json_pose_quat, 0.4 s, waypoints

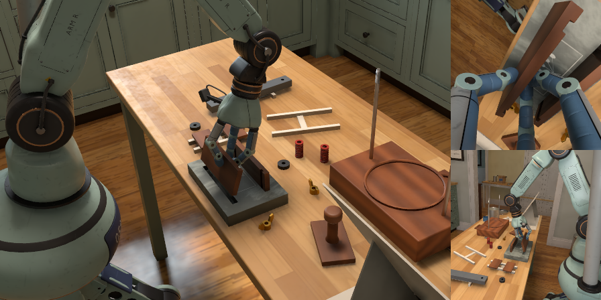R 301 32 88, -31 -17 -94, 86 37 -35, 5, tips 0 -19 145, 5 4 144, -5 4 144. Base. Camera 284 -915 779, 1 82 -57, 99 -7 -8
{"arm": {"position": [0.301, 0.032, 0.088], "rotation": [0.083, -0.541, -0.822, 0.157], "gripper": 0.005, "thumb": [0.000, -0.019, 0.145], "index": [0.005, 0.004, 0.144], "middle": [-0.005, 0.004, 0.144]}, "base": [0.000, 0.000, 0.000]}

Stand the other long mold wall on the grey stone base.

{"arm": {"position": [0.301, 0.032, 0.082], "rotation": [0.109, -0.546, -0.818, 0.148], "gripper": 0.008, "thumb": [0.000, -0.002, 0.136], "index": [-0.015, -0.009, 0.127], "middle": [0.015, -0.009, 0.127]}}
